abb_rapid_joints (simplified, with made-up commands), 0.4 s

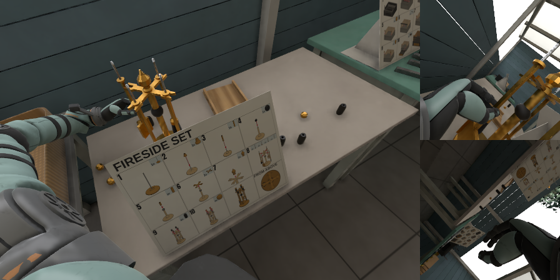R joints -17 53 8 107 -22 23 -30, 457 -439 141, 97 -26 -1, 26 96 -6, 16, tips 13 25 105, 20 54 105, 6 53 105. L joints 13 81 -42 52 -5 98 113, 406 536 169, 17 -99 0, -99 -17 1, 3, tips 12 -31 104, 18 -46 105, 3 -47 105. Torso joints 201. Base. Head 32 44. Camera 151 45 597, 48 38 -79, 52 -85 -9
T_ROB_R: MoveAbsJ [-17.0,52.5,8.2,106.8,-22.5,22.9,-30.5], v10, fine, tool0;
T_ROB_R: g_MoveTo 15.8;
T_ROB_R: Set_thumb [12.8,25.2,104.6];
T_ROB_R: Set_index [19.8,54.0,105.4];
T_ROB_R: Set_middle [5.7,53.4,105.2];
T_ROB_L: MoveAbsJ [12.5,80.7,-42.3,52.5,-4.9,98.0,112.5], v10, fine, tool0;
T_ROB_L: g_MoveTo 2.7;
T_ROB_L: Set_thumb [12.3,-31.2,103.9];
T_ROB_L: Set_index [17.9,-46.1,105.3];
T_ROB_L: Set_middle [2.6,-46.9,105.0];
Set_torso [200.7];
Set_base [0.0,0.0,0.0];
Set_head [32.0,43.5];

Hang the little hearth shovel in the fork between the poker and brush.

T_ROB_R: MoveAbsJ [-17.1,52.5,8.2,106.8,-22.5,22.9,-30.5], v10, fine, tool0;
T_ROB_R: g_MoveTo 15.7;
T_ROB_R: Set_thumb [12.5,25.2,104.8];
T_ROB_R: Set_middle [5.6,53.7,105.2];
T_ROB_L: MoveAbsJ [9.2,82.0,-40.9,61.5,1.1,89.5,111.7], v100, fine, tool0;
T_ROB_L: g_MoveTo 0.0;
T_ROB_L: Set_thumb [14.7,-48.4,97.0];
T_ROB_L: Set_index [16.8,-34.2,100.2];
T_ROB_L: Set_middle [3.3,-40.9,102.0];
Set_base [-0.2,0.1,0.0];
Set_head [31.9,43.5];
